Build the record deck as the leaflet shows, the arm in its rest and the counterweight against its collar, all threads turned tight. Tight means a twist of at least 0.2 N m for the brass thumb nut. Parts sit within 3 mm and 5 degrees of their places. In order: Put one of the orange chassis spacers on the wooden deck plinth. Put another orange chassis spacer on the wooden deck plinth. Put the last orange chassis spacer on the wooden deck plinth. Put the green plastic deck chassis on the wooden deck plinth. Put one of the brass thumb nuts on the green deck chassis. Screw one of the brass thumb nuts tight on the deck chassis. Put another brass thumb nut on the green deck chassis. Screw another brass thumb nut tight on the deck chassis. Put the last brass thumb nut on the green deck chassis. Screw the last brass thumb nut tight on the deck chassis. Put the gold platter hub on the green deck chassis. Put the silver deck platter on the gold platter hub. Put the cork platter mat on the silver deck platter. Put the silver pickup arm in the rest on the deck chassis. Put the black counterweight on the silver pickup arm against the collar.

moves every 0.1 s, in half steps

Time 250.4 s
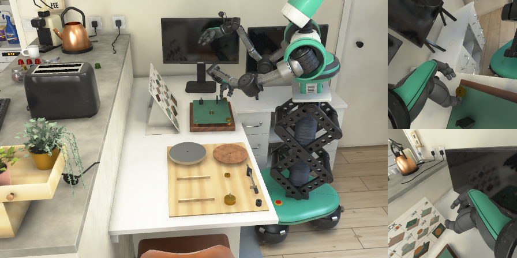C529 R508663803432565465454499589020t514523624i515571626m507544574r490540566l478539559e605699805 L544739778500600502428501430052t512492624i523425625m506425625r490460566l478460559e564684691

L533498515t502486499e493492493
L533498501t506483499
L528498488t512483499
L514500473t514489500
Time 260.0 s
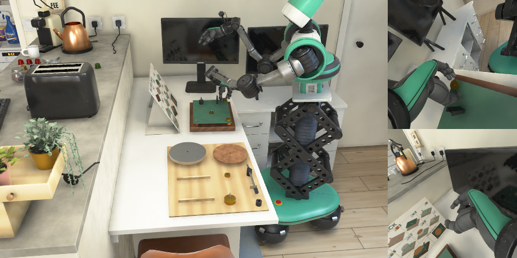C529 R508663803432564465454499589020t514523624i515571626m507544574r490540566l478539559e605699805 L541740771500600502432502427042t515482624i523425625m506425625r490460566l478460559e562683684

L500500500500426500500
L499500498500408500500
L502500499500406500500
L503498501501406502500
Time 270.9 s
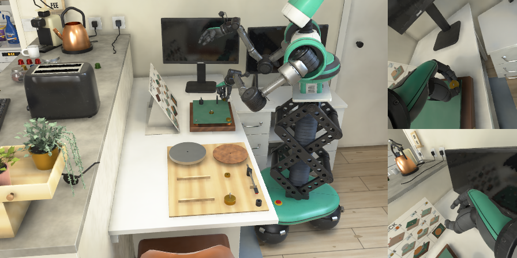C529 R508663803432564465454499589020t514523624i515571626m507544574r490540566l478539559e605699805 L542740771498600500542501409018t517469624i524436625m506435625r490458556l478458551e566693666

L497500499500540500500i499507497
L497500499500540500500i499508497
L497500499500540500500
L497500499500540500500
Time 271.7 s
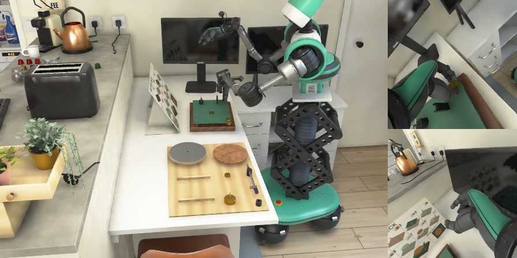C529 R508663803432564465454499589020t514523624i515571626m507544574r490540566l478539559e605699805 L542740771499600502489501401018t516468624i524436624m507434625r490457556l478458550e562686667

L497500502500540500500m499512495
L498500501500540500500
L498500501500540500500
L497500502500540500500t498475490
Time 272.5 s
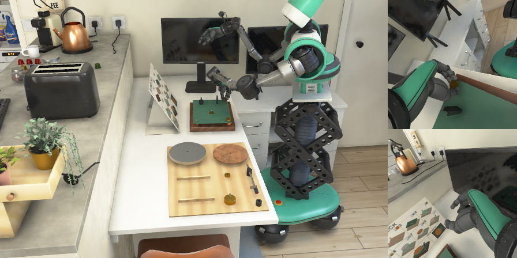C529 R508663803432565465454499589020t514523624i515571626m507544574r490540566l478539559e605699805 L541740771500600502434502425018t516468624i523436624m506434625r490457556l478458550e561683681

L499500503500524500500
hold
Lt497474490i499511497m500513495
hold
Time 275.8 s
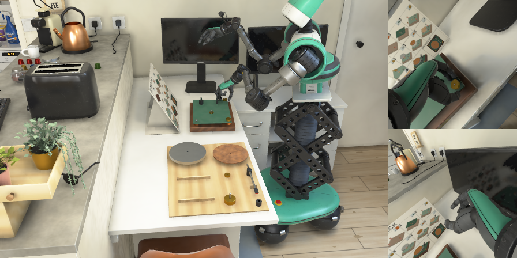C529 R508663803432564465454499589020t514523624i515571626m507544574r490540566l478539559e605699805 L541740771498600499596502473036t515479624i524428625m506428625r490460566l479461560e573699680

L503498501
L504498502t500498500i500501500m500502500
Lt500492500i500507500m500508500
Lt500495500i500505500m500504500
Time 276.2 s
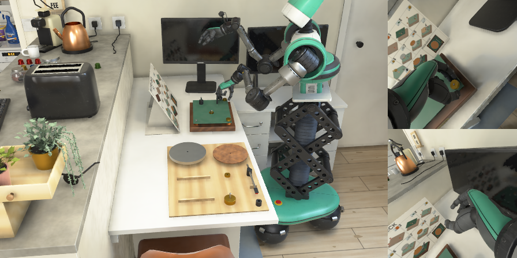C529 R508663803432564465454499589020t514523624i515571626m507544574r490540566l478539559e605699805 L541740772498600499596502473028t515475624i524431625m506432625r490460566l479461560e573699680

Lt500491499m500504499r500500499l500500499
Lt502480494i499508498m499509496r500500497l500500498
Lt503468488i498515496m499515494l501500497
Lt504468486i498515495m499516493r500500497
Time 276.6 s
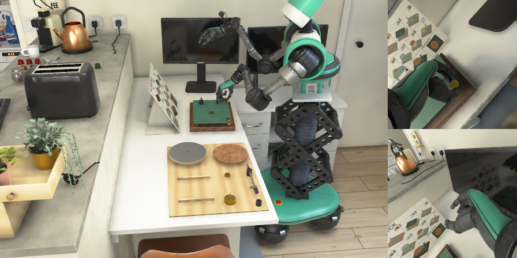C529 R508663803432564465454499589020t514523624i515571626m507544574r490540566l478539559e605699805 L542740772498600499596501473019t515469623i524435625m506435624r491460564l479461557e574699680

Li498515495m500516493r500500497l501500497
Lt504469486i498515495m500517493
Lr500500497l500500498
Lr500500497l500500498
L500498500500506500500
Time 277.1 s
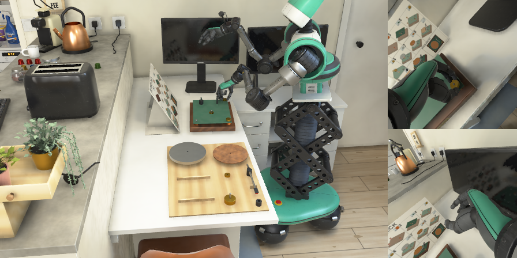C529 R508663803432564465454499589020t514523624i515571626m507544574r490540566l478539559e605699805 L542740771498600499596501473018t515469623i524436624m507435624r491460560l479461554e574699680

L500498500500538500500t504471488i497513496m499515494r499499497l500499498
L500500500500570500500t504472489e473480444
L500500500500570500500t503473489i497512496m499514494
L500500500500552500500t500474490i498512496m499512495r500499499l500499499
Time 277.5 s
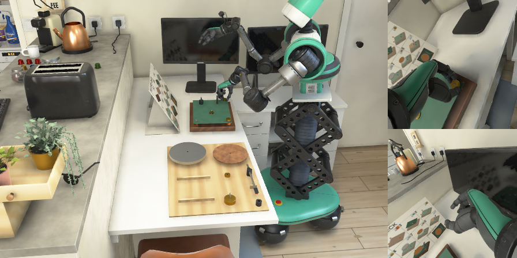C529 R508663802432564465454499589020t514523624i515571626m507544574r490540566l478539559e605699805 L541740771498600499579501439018t519469624i523435625m506437624r490460558l479460552e569696671

L501500502502542499500t498476490
L501500502502540499500t497476491m500510496r500499499l500499499
L501500502500540500500t496476491r500499499l500499499
L503500501500540500500t496476490m500510496
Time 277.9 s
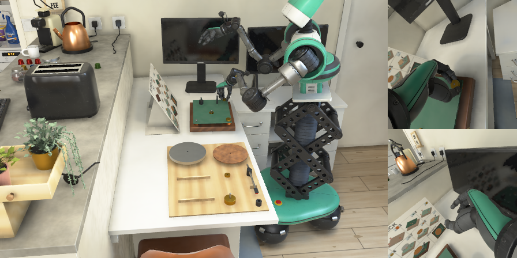C529 R508663803432564465454499589020t514523624i515571626m507544574r490540566l478539559e605699805 L541740771498600500558501419017t520469624i523435625m505437624r490459557l478459551e567693667

L503500501500540500500
L503500501500540500500t495476490r499498499
L501500502499540498500t495474489i499514495m501511495
L500500500499540498500t494473489m501512495
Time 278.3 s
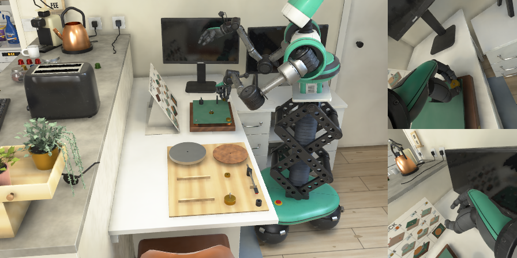C529 R508663803432565465454499589020t514523624i515571626m507544574r490540566l478539559e605699805 L541740771497600501536501407017t520468623i523435625m504437624r490457556l478458551e564689665

L502500499500540500500
L503500501502542499500
L503500501500542500500t493474489
L503500501500540500500
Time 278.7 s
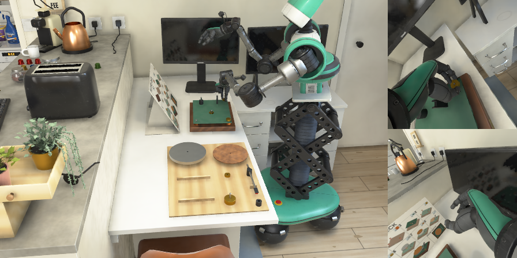C529 R508663803432565465454499589020t514523624i515571626m507544574r490540566l478539559e605699805 L541740771498600502504502400017t520468623i524435625m505438624r489457556l478458551e562686665

L503500501499540498500t492475490i497513496m501510496
L504500500499542498500
L504500500499542498500t490476490
L504502500499542498500
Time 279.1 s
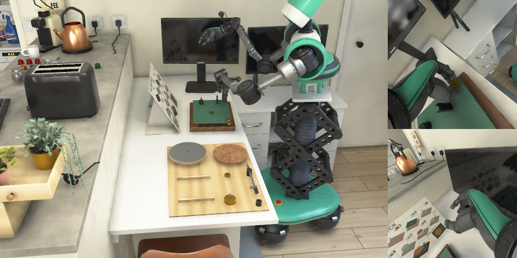C529 R508663803432565465454499589020t514523624i515571626m507544574r490540566l478539559e605699805 L540740771498600502479502402017t517468623i523434625m505438624r489457556l478458551e560684669

L507502500497542499500t498478491i499515495m501509496
L510500496497542499500t512484494i499513496e496488531
L506502491497542499500t511494500i499512497m500507498
L505504490497542499500t511496501i499510498m500505499
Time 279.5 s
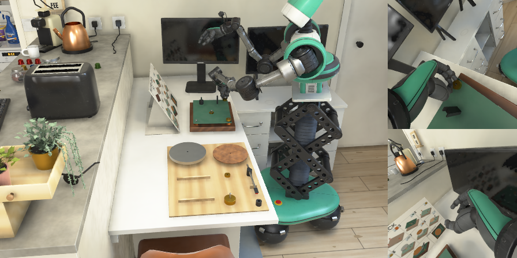C529 R508663803432564465454500589020t514523624i515571626m507544574r490540566l478539559e605699805 L540740772499600503448502415000t506454618i524437625m506443623r489457556l478458551e560682677

L505504490497540499500t510497501
L505506490497538499500t510500502i499508498m500503499
L505508490496524498500t510503502i499506498m500501499
L504508488496510498500t509505503i499505499m500499500
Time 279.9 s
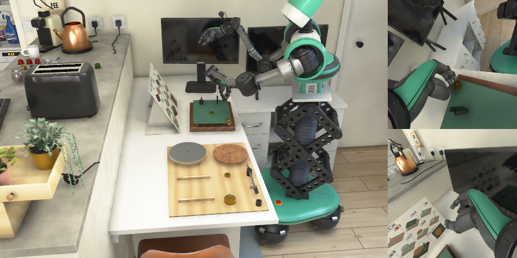C529 R508663803432564465454500589020t514523624i515571626m507544574r490540566l478539559e605699805 L541739773500600504429502430001t506456620i524437625m506444624r489457556l478458551e560680684

Lt509506503i499503500m500498501r500500501
Lt509507503m500497501r500501502l501501502
Lt508507503i500502499
Lt508510503i500499499m500495501l500500502
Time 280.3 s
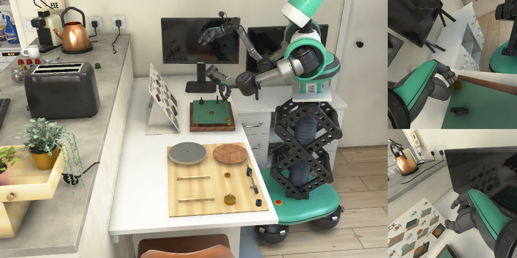C529 R508663803432564465454500589020t514523624i515571626m507544574r490540566l478539559e605699805 L541739773500600504428503431003t506458620i523437626m506442624r490457557l478459552e560680685

Lt507516504i500494500m500491501r501503504l500501503
Lt506519504i500491500m500488501r500501505l501501506
Lt507519503i500492500m500490500r500501504l501502506
Lt509520503r500500503
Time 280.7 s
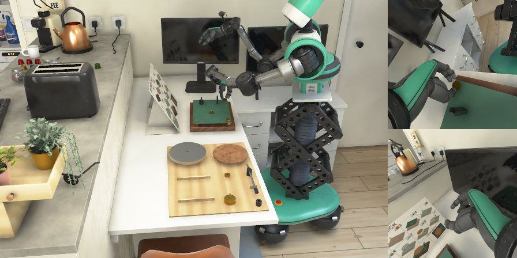C529 R508663803432564465454499589020t514523624i515571626m507544574r490540566l478539559e605699805 L541739771500600503428502431027t509472623i523430625m506430625r490459562l479461558e560680684

Lt510514502r500500502l500500502
Lt504503501r500500502l500500501
L500500500498494501500t500498500r500500502
L500500500498462501500t498495499r500500502
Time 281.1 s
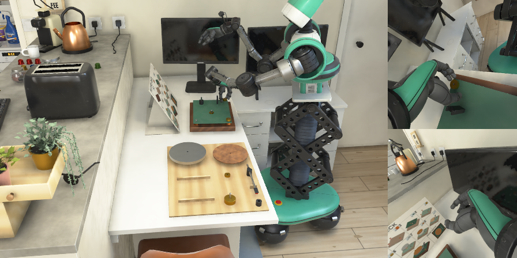C529 R508663803432564465454499589020t514523624i515571626m507544574r490540566l478539559e605699805 L541740771500600502429502430040t517483625i523428625m506428625r490459564l478461560e560681684

L499500498500428500500
L501500497501412502500t499498500r500500501e498512417
L502498499501410502500
L503498501502410499500
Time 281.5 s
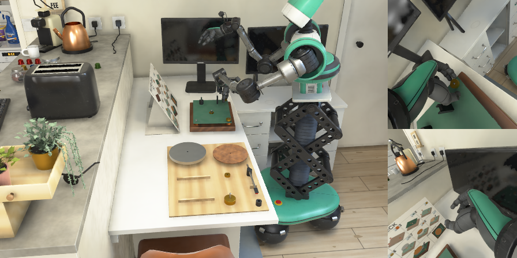C529 R508663803432564465454499589020t514523624i515571626m507544574r490540566l478539559e605699805 L541740771498600501480500402036t515479624i523428625m506428625r490460566l478461560e560683669

L503500501502408499500
L503502501501408502500
L501498502501408502500
L499498503501408502500
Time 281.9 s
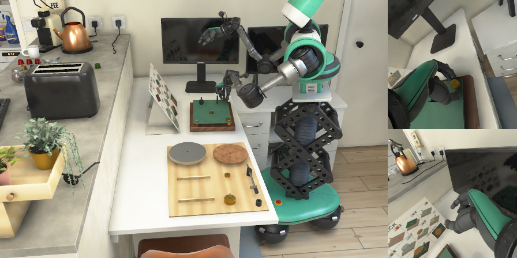C529 R508663803432564465454499589020t514523624i515571626m507544574r490540566l478539559e605699805 L541740771499600500545501411036t515478624i523428625m506428625r490460566l478461560e563688665

L498500501501414502500
L500498500501446502500
L500500500498478501500
hold
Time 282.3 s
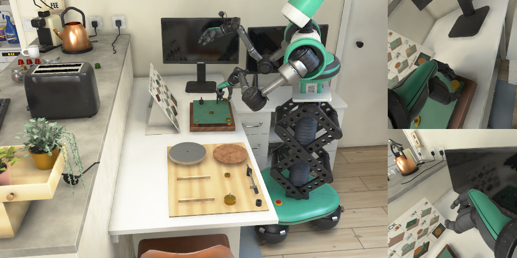C529 R508663803432564465454499589020t514523624i515571626m507544574r490540566l478539559e605699805 L541740771498600501577502436036t515478624i523428625m506428625r490460566l478461560e567694670

hold
hold
hold
L503498501
L506496501t500498500i500502500m500502500
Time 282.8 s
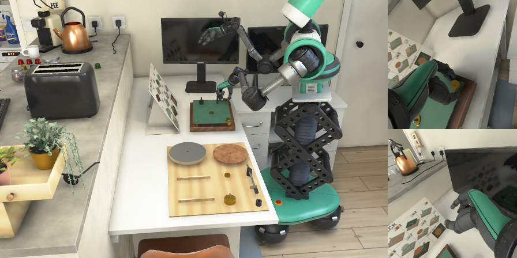C529 R508663803432564465454499589020t514523624i515571626m507544574r490540566l478539559e605699805 L541740771498600500577501436036t515478624i523428625m506428625r490460566l478461560e567694670

Lt500492500i500507500m500508500
Lt501497500i500501500m500501500
Lt501486497i499506499m500506498r500500498l500500498
Lt500498500i500503500m500503500r500501500l501500500
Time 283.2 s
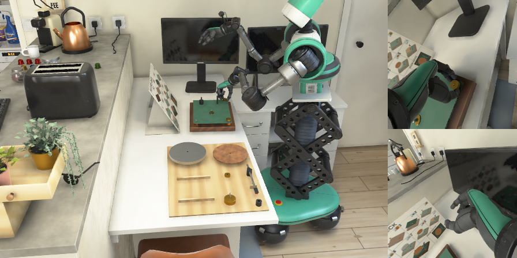C529 R508663803432564465454499589020t514523624i515571626m507544574r490540566l478539559e605699805 L542740771498600500577501436023t515471624i523433625m506433624r490460565l478461559e567694670

Lt500500501r500500501
L500498500t500502500i501498500m500498501r500500501
Lt502486496i499504499m500504498r500499499l500500499
Lt503473490i498511496m500511495r500500497l500500497
Lt504464485i498518495m499517493
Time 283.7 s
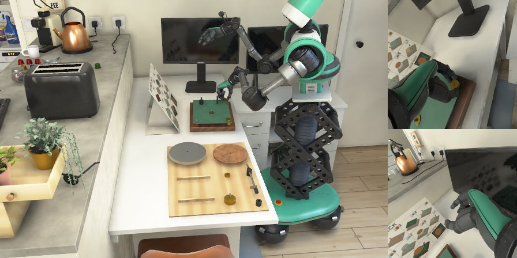C529 R508663803432564465454499589020t514523624i515571626m507544574r490540566l478539559e605699805 L542740771498600500577501436020t515470623i523435625m506435624r490460565l479461558e567694670

Lt504467485i498517494r500500497l501500497
Lt505468486r500500497l501499497
Lr500500497
Li498515495r500500497l500500498
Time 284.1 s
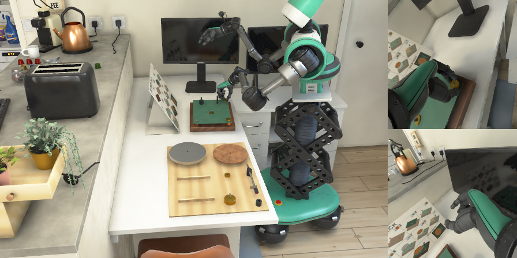C529 R508663803432564465454499589020t514523624i515571626m507544574r490540566l478539559e605699805 L542740771498600500577501436018t514469624i523436625m505436624r490460561l479460555e567694670

Lt505470487i498514495m500514494r500500497l500500498
L500500500500506500500t504472489i498513496m500513495l500500498
L500500500500538500500t504474489i498512496m500512495r500499498l500499498
L499500498500570500500t504475490i498511496
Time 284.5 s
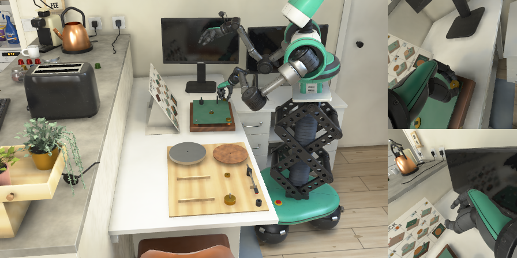C529 R508663803432564465454499589020t514523624i515571626m507544574r490540566l478539559e605699805 L542740771498600500574501432018t514469624i524436625m505436624r491460558l479460553e566693668

L499500498500568500500m501511496r499499498l500499499
L500500500500550500500t499476491m501510496r499499499l500499499
L503500501500540500500t496476490i498514496e483474492
L503500501502538499500t494475490r500498499l500499499
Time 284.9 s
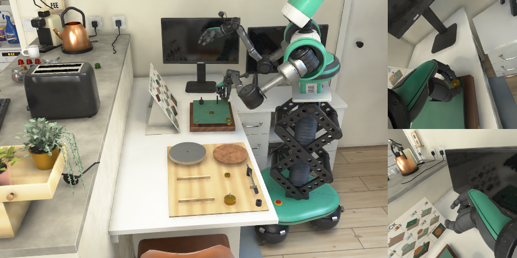C529 R508663803432565465454499589020t514523624i515571626m507544574r490540566l478539559e605699805 L541740771497600500535501406017t523468623i524434625m505438624r490459557l478459551e562687664

L506500501501536497500t492475490i498515495
L506500501499536498500
L506500501499538498500t489476490i498517494
L507500503502540499500t487477491m501507497
